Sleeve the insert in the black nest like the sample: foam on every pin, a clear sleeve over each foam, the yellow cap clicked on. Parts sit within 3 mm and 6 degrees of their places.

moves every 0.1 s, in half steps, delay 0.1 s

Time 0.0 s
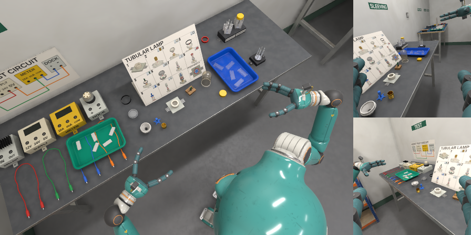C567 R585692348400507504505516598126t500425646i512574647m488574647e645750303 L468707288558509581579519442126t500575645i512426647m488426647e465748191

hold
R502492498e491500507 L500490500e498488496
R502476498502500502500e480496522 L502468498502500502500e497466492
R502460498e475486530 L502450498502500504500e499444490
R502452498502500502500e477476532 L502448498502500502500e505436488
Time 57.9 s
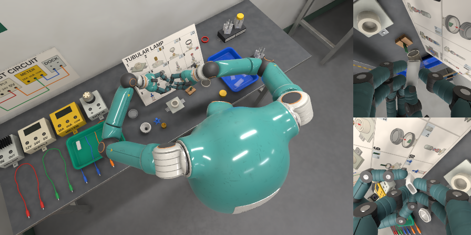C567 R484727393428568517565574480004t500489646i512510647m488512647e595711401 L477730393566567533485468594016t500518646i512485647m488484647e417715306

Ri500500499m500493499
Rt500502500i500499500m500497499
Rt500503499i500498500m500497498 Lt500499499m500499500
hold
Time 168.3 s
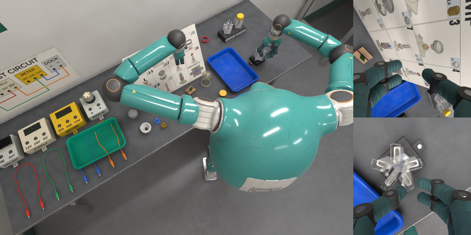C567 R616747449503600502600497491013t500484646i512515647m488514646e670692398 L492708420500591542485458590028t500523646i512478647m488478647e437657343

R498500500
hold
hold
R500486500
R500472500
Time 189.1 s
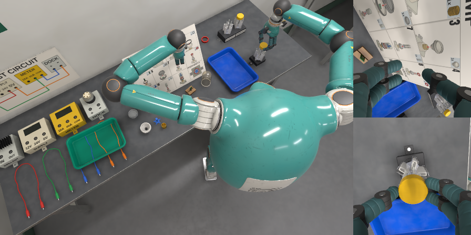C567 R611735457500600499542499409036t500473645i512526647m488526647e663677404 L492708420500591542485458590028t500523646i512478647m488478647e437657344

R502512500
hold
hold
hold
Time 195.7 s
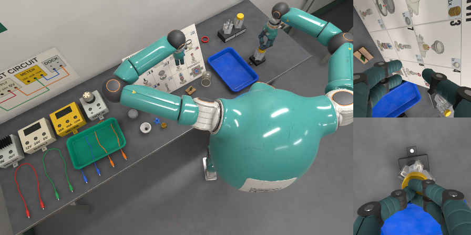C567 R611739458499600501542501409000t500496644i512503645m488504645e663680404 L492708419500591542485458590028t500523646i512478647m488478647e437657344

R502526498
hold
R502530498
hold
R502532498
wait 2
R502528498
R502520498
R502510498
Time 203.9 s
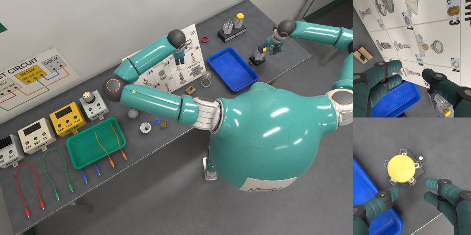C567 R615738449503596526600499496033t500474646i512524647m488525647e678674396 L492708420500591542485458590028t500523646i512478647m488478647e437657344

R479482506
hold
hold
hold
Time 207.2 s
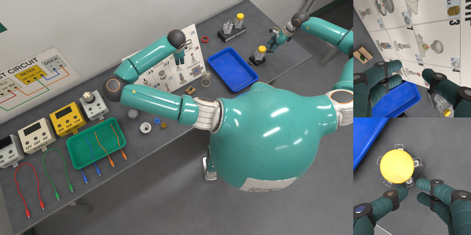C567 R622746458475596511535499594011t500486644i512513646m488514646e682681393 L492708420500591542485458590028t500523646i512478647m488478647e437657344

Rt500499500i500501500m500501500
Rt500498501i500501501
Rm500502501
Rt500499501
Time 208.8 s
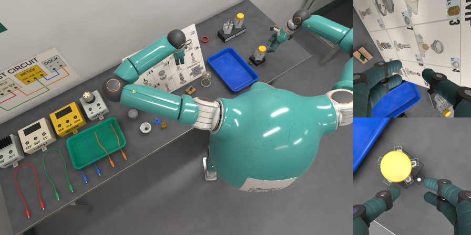C567 R623742458475596511535498594032t500475646i512524647m488524647e682679393 L492708420500591542485458590028t500523646i512478647m488478647e437657344

R484462478
R481466472
R486480480
hold
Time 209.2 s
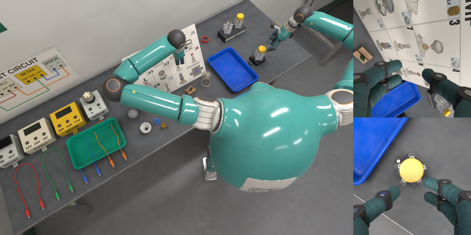C567 R619734454475596511535498594033t500475646i512524647m488525647e684675392 L492708420500591542485458590028t500523646i512478647m488478647e437657344

hold
hold
R500500502500490500500
R501500506500476500500
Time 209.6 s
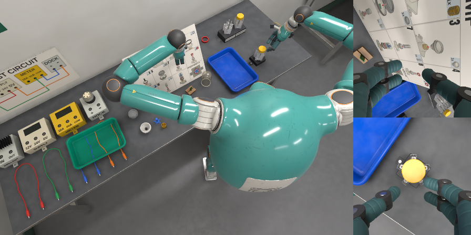C567 R619734454475596511535499594033t500475646i512524647m488525647e684674392 L492708420500591542485458590028t500523646i512478647m488478647e437657344

R503500512500460500500
R503500514500452500500
R503500512500458500500
R503500508500468500500
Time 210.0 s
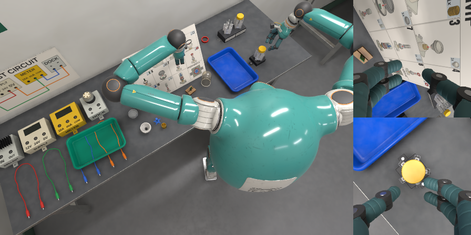C567 R619734456473596503505499600033t500475646i512524647m488525647e681676394 L492708420500591542485458590028t500523646i512478647m488478647e437657344

R502500504500484500500
hold
hold
R500500500496512498500
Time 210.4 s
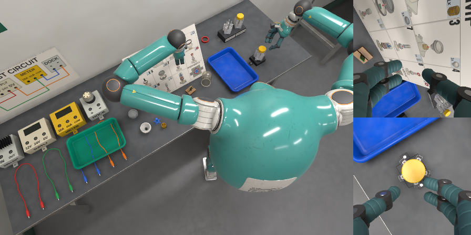C567 R620734457473596499494499600033t500475646i512524647m488525647e679676396 L492708420500591542485458590028t500523646i512478647m488478647e437657344

R500500500492526497500
R498498502488540499500
R500498502484552498500
R500498502482556498500
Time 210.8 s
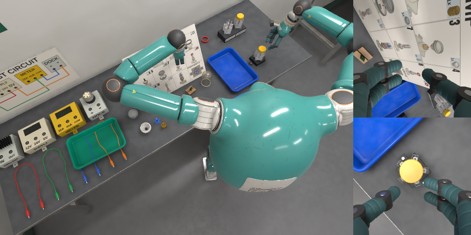C567 R619733457474597499517506598033t500475646i512524647m488525647e678676396 L492708420500591542485458590028t500523646i512478647m488478647e437657344

R500500502482556498500
R498498504482556496500
R498498504482556496500
R500498502484556496500
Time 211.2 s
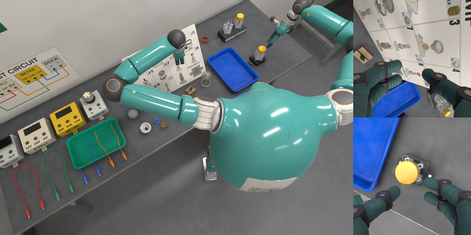C567 R619733457475597497557518580033t500475646i512524647m488525647e676675397 L492708420500591542485458590028t500523646i512478647m488478647e437657344

R500498502484558496500
R500498502482558496500
R500500502482556496500
R498498502484556496500
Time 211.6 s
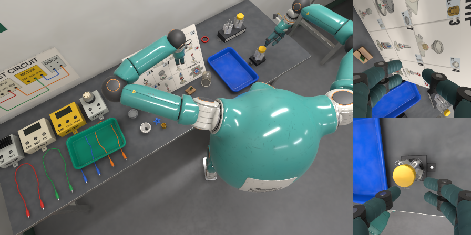C567 R619733458475597495586524546033t500475646i512524647m488525647e675674398 L492708420500591542485458590028t500523646i512478647m488478647e437657344

R498496502484558496500
R500498502482558494500e493486505
R500498502482556494500
R500498502484556494500
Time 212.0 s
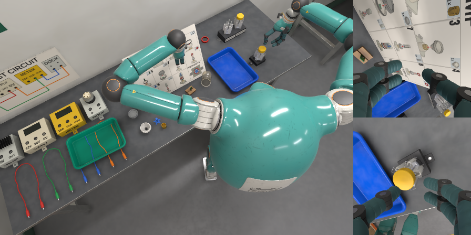C567 R619732458476597493597524502033t500475646i512524647m488525647e674672399 L492708420500591542485458590028t500523646i512478647m488478647e437657344

R500496504484556494500
R500500502484558494500
R498500502484558494500
R498498502484556494500
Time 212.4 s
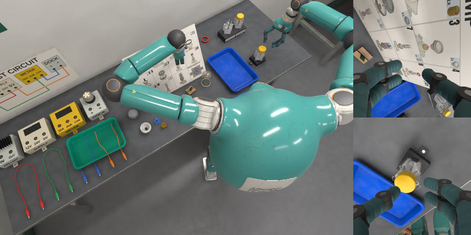C567 R619732459477597492589518458033t500475646i512524647m488525647e672671400 L492708420500591542485458590028t500523646i512478647m488478647e437657343

R500496504485556492500
R500498502485556492500
R498500502485556492500
R500500502485558492500
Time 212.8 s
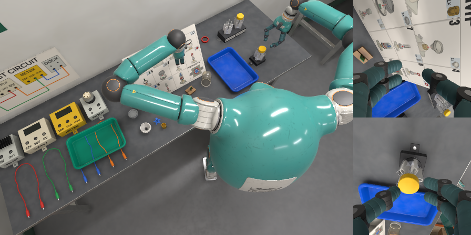C567 R619732459478597491563507423033t500475646i512524647m488525647e671670401 L492708420500591542485458590028t500523646i512478647m488478647e437657343

R500498502485558492500
R500500502485556492500
R500502502485556492500
R498504502485556492500
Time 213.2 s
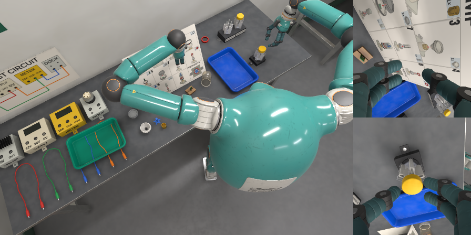C567 R619731460478597489524494403033t500475646i512524647m488525647e669669402 L492708420500591542485458590028t500523646i512478647m488478647e437657343

R498502502485556492500
R500502502485558490500
R500502504487558491500
R500502504487556491500
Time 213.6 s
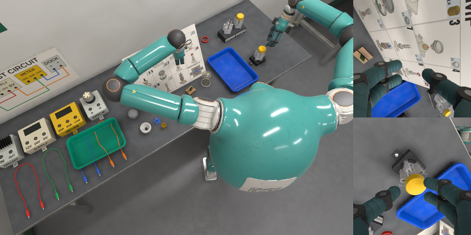C567 R618732460479597487480483404033t500475646i512524647m488525647e667668402 L492708420500591542485458590028t500523646i512478647m488478647e437657344

R500502502485556490500
R498502502485558490500
R498502502487558491500
R500502502487556491500
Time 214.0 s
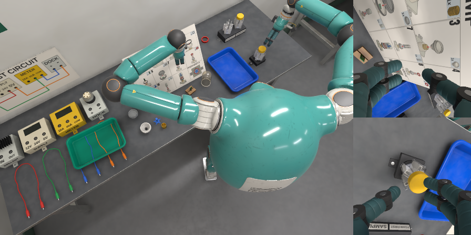C567 R618732461480597485440476424033t500475646i512524647m488525647e665668403 L492708420500591542485458590028t500523646i512478647m488478647e437657344

R500502502487556489500
R500502502487556489500e486490503
R500502502487556489500
R498500504487556489500
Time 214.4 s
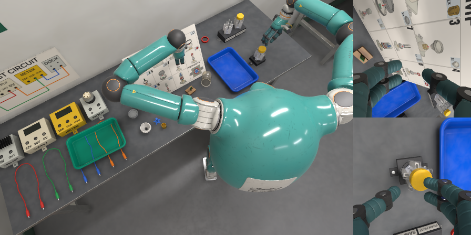C567 R618733461481597484412476459033t500475646i512524647m488525647e663666404 L492708420500591542485458590028t500523646i512478647m488478647e437657344

R500506502485556488500
R500502502487558489500
R498502502487558489500
R498500502487556489500
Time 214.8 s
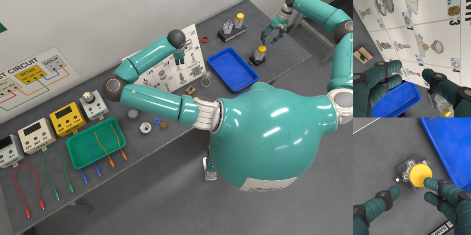C567 R618733461482597482402482503033t500475646i512524647m488525647e660666405 L492708420500591542485458590028t500523646i512478647m488478647e437657344

R500502502487556489500
R500502502487556487500
R500502502487554487500
R500502502491544491500
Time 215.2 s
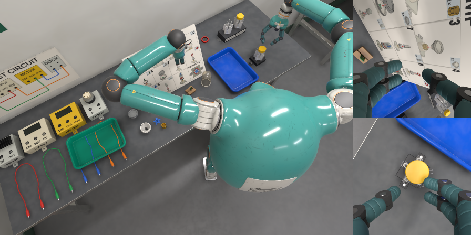C567 R618734462482596481411493545033t500475646i512524647m488525647e658665405 L492708420500591542485458590028t500523646i512478647m488478647e437657344

R500500502493532493500
R500500502496518496500
R500500500
hold
